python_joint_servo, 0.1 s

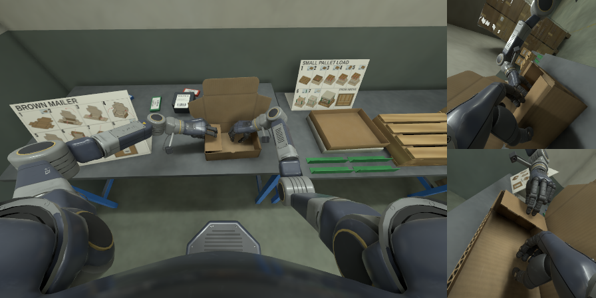R joints 6 37 -9 55 53 -82 -81, 558 -68 21, 4 20 -98, 18 96 20, 20, tips 16 29 124, 21 64 126, 4 65 125, -13 66 121, -28 68 109. L joints 45 70 -108 71 -25 40 61, 539 71 82, 33 -43 -84, 8 90 -43, 50, tips 14 -13 124, 23 -79 125, 6 -78 125, -10 -40 66, -21 -39 60. Torso joints 581. Base. Head 0 57. Camera 99 2 648, 54 0 -84, 0 -100 0
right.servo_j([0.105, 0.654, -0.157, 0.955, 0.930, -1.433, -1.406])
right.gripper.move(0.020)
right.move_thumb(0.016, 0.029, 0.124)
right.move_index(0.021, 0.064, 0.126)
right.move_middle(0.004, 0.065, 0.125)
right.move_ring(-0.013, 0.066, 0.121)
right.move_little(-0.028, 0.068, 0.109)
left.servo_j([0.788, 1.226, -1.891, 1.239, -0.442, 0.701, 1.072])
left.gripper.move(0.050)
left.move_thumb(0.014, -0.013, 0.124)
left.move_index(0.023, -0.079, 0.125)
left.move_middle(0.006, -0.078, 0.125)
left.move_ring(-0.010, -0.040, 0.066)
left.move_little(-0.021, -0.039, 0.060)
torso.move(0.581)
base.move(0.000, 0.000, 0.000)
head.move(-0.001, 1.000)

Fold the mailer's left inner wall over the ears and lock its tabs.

right.servo_j([0.102, 0.652, -0.154, 0.915, 0.937, -1.414, -1.441])
right.gripper.move(0.032)
right.move_thumb(0.010, 0.018, 0.127)
right.move_index(0.021, 0.064, 0.125)
left.servo_j([0.773, 1.246, -1.941, 1.285, -0.484, 0.582, 1.090])
left.gripper.move(0.032)
left.move_thumb(0.016, -0.021, 0.124)
left.move_index(0.023, -0.077, 0.125)
left.move_middle(0.006, -0.077, 0.125)
left.move_ring(-0.010, -0.041, 0.064)
left.move_little(-0.021, -0.040, 0.058)
torso.move(0.580)
base.move(0.000, 0.000, -0.001)
